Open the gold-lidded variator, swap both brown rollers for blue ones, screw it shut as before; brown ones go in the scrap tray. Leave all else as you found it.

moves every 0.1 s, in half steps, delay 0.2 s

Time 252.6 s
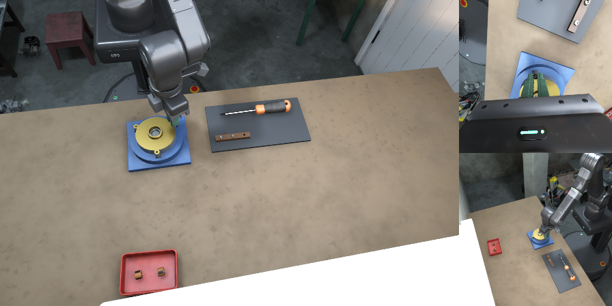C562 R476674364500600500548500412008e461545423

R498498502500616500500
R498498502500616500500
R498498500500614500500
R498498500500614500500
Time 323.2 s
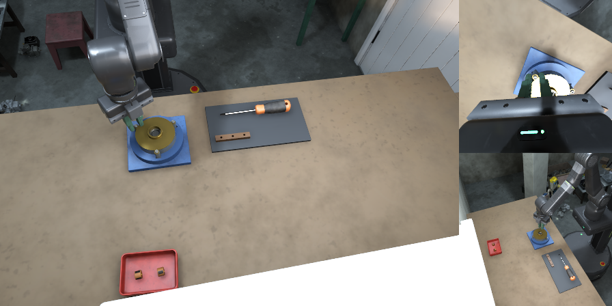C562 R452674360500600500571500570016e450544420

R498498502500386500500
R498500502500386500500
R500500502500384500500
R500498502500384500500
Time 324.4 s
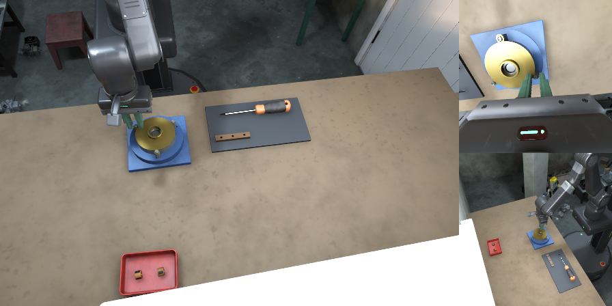C562 R452674360500600500402500480016e450544420

R498498502500386500500
R498498502500386500500
R500498502500384500500
R500500502500384500500
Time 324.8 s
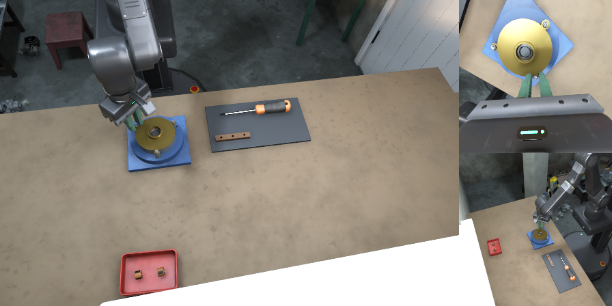C562 R452674360500600500451500413016e450544420

R500500502498386500500
R498498502498394500485
R498498502500432500500
R498498502500474500500
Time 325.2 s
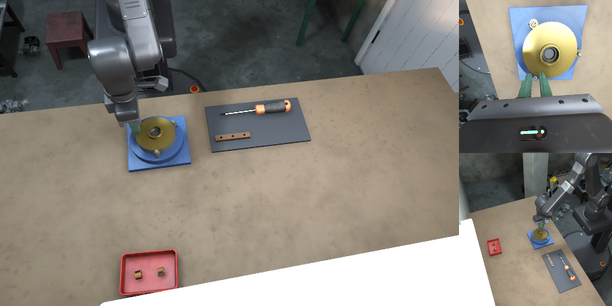C562 R452674360500600500533500406016e450544420

hold
R500500502500508500500
R500500502500548500500
R500500502500592500500
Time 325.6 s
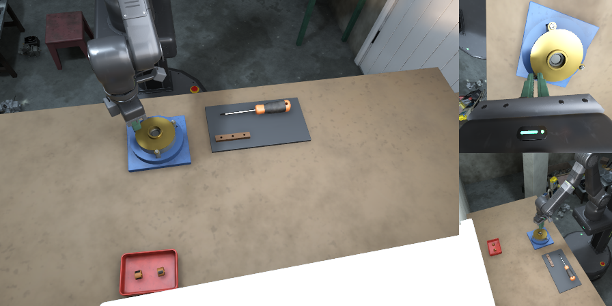C562 R452674360500600500550500413008e450544420

R500500502500612500500
R500500502500614500500
R500500502500614500500
R498500502500616500500
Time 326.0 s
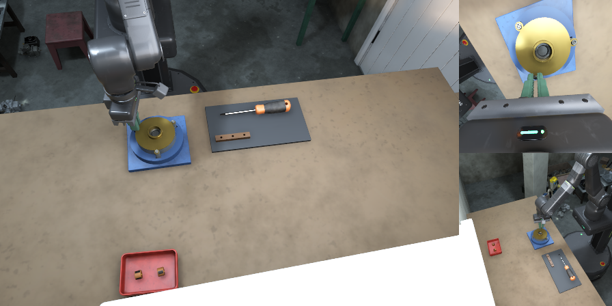C562 R452674360500600500488500401008e450544420

R498500502500616500500
R500500502500616500500
R500500502500614500500
R500500502500614498500
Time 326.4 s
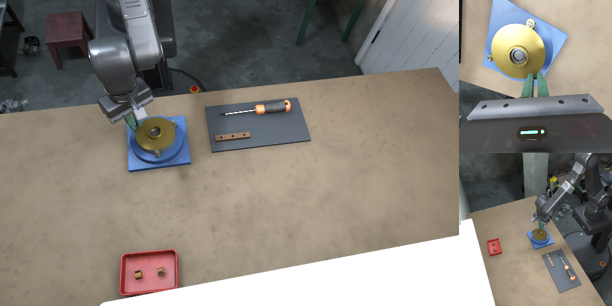C562 R452674360500600500417500444008e450544420

R500500502500616498500
R500500502500616500500
R500500502500616500500
R500500502500616500500
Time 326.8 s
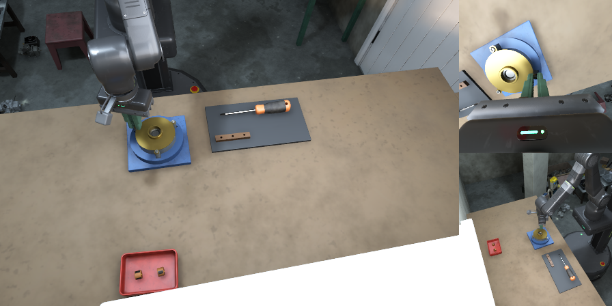C562 R452674360500600500403500526008e450544420

R500500500500616498500
R498500500500614500500
R498500500500616500500
R500500500498616500500
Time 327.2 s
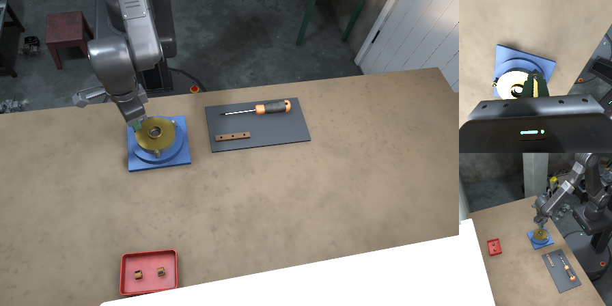C562 R452674360500600500456500590008e450544420

R500500500498616500500
R500500500500616500500
R500500500500616500500
R498500500500608500510
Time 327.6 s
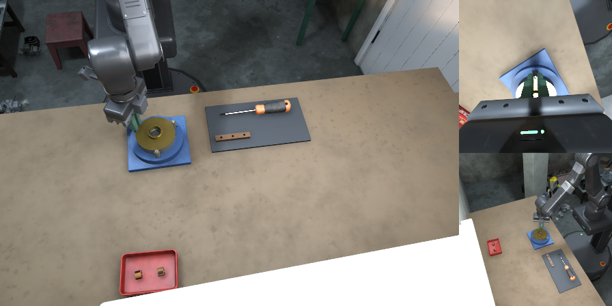C562 R452674360500600500549500587008e450544420

R498500502500568500508
hold
hold
hold
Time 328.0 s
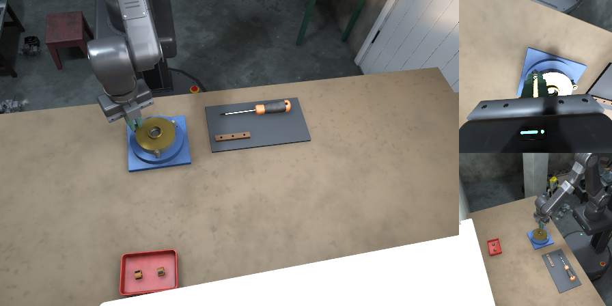C562 R452674360500600500585500552008e450544420

hold
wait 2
R500484502
R498466502498502500535
R498450511
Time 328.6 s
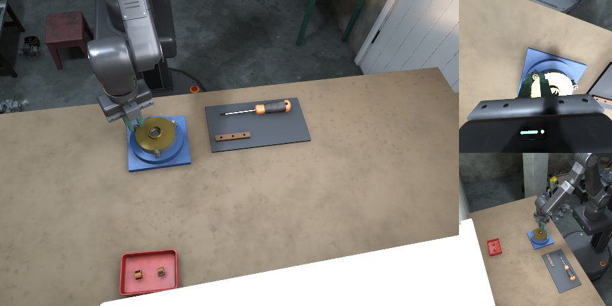C562 R452674360500600500585500552016e450544419

R497438523500500500500
R492424541
R489416555
R490422559
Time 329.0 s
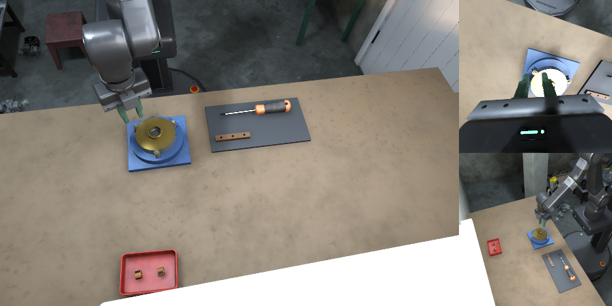C562 R452662363500600500586500551048e446538432

R491436555
R492454547
R493468536
R495482524
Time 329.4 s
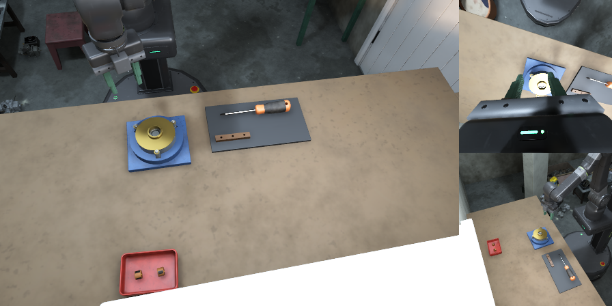C562 R450647375500600499586500551051e440532450

R498494517
hold
hold
hold
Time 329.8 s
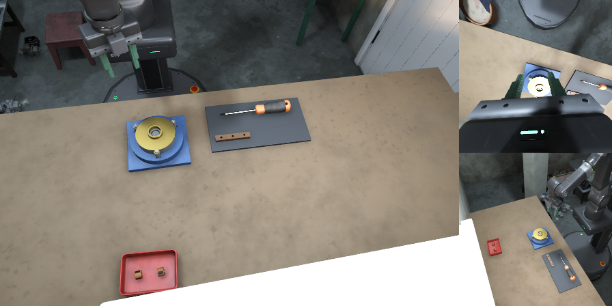C562 R449644379500600500586500551051e439531454

hold
hold
hold
hold
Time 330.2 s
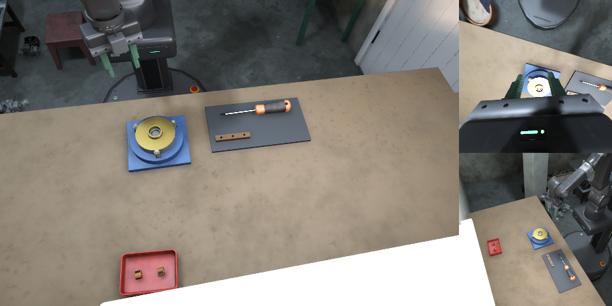C562 R449644380500600500586500551051e439531454

hold
hold
hold
hold
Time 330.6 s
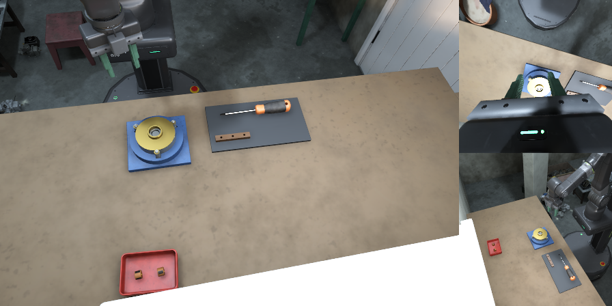C562 R449644380500600500586500551051e439531454

done
